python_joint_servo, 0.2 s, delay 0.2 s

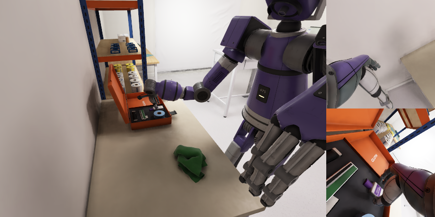R joints 33 14 20 76 -38 -104 58, 359 -488 54, -32 4 -95, -14 -99 0, 47, tips 15 16 125, 21 79 125, 4 77 125, -13 77 121. L joints 66 60 -18 108 64 -102 25, 461 345 412, 0 0 -100, -100 0 0, 96, tips 15 12 123, 21 -106 124, 4 -106 125, -13 -107 122. Torso joints 526. Base. Camera 675 431 599, -32 -80 -50, -93 38 -1
right.servo_j([0.584, 0.236, 0.356, 1.326, -0.668, -1.819, 1.018])
right.gripper.move(0.047)
right.move_thumb(0.015, 0.016, 0.125)
right.move_index(0.021, 0.079, 0.125)
right.move_middle(0.004, 0.077, 0.125)
right.move_ring(-0.013, 0.077, 0.121)
left.servo_j([1.158, 1.041, -0.309, 1.885, 1.109, -1.773, 0.435])
left.gripper.move(0.096)
left.move_thumb(0.015, 0.012, 0.123)
left.move_index(0.021, -0.106, 0.124)
left.move_middle(0.004, -0.106, 0.125)
left.move_ring(-0.013, -0.107, 0.122)
torso.move(0.526)
base.move(0.000, 0.000, 0.000)

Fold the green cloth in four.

right.servo_j([0.640, 0.227, 0.390, 1.481, -0.755, -1.946, 0.847])
right.gripper.move(0.046)
right.move_thumb(0.015, 0.017, 0.125)
right.move_index(0.021, 0.077, 0.125)
left.servo_j([1.161, 1.040, -0.309, 1.886, 1.109, -1.775, 0.436])
